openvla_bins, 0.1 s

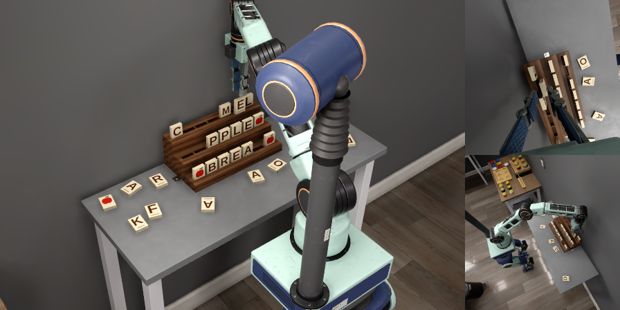R 23 -219 1933, -2 77 64, 57 54 -62, 26. Base. Camera 1245, 0 -78 -62

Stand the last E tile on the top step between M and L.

128 129 129 126 127 127 48 128 128 128
